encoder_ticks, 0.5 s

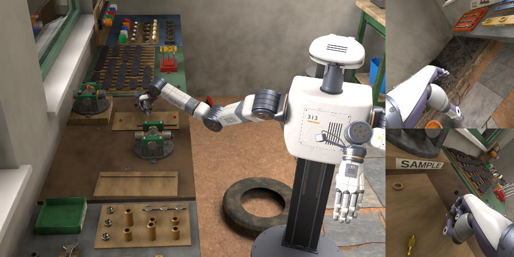R joints 143 140 -70 62 6 -77 30, -188 -855 2, 0 0 -100, -62 -78 0, 5, tips 18 34 105, 18 64 108, 6 44 67, -10 40 59, -21 39 54. L joints 102 35 -80 123 70 -97 85, 476 74 220, 0 0 -100, -100 0 0, 96, tips 15 12 123, 21 -106 124, 4 -106 125, -13 -107 122, -28 -104 102. Torso joints 600. Base. Camera 1540 -38 1085, -81 -27 -52, -32 95 1
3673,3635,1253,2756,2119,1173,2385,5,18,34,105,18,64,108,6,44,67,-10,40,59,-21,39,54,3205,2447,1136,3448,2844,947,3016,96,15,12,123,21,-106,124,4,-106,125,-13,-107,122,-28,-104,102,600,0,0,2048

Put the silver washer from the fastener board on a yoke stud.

3664,3633,1263,2795,2132,1133,2369,0,19,39,104,19,58,105,7,45,63,-11,42,56,-21,40,52,3205,2447,1136,3448,2844,947,3016,96,15,12,123,21,-106,124,4,-106,125,-13,-107,122,-28,-104,102,600,0,0,2048
